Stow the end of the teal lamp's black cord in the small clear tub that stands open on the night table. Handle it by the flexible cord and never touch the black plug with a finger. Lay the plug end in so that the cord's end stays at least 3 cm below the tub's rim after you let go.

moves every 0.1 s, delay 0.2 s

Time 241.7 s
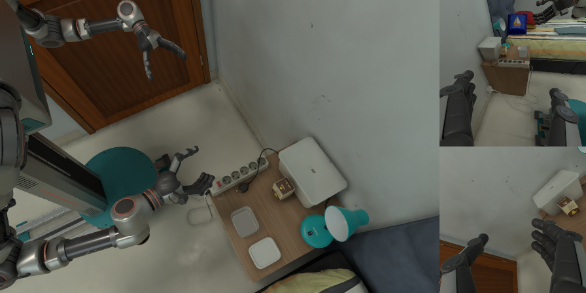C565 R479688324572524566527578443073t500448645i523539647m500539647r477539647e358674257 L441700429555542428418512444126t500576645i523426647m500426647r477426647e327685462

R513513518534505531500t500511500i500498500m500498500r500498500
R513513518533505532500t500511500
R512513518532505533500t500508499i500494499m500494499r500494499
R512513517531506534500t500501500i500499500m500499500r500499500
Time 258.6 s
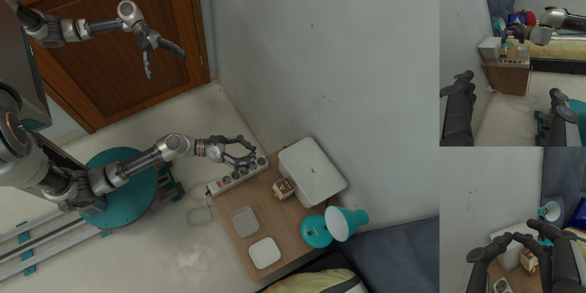C565 R516707343600502492492500400000t500491644i523533646m500507646r477533646e383695307 L441700429555542428418512444126t500576645i523426647m500426647r477426647e327686462

hold
hold
B503500504
B511500517
B524500535
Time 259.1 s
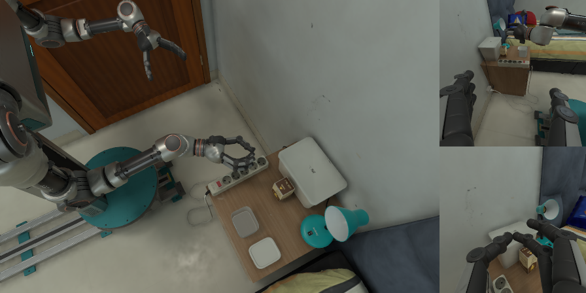C565 R516707342599504491491500400000t500491644i523533646m500507646r477533646e382695307 L441700429555542428418512444126t500576645i523426647m500426647r477426647e327685462

B534499549
B538498555
B535497552
B526497540
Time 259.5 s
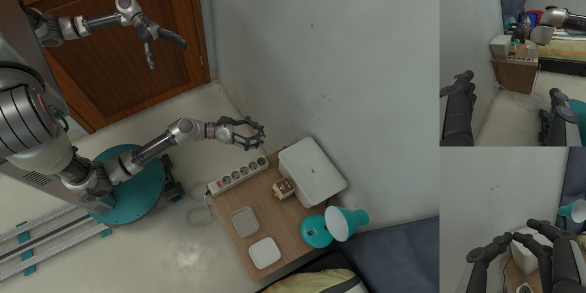C565 R526707366600503502502500400000t500491644i523533646m500507646r477533646e395695314 L442700444563542435425512435126t500576645i523426647m500426647r477426647e325685464

R498499498 B514498521
hold
R499499498
hold
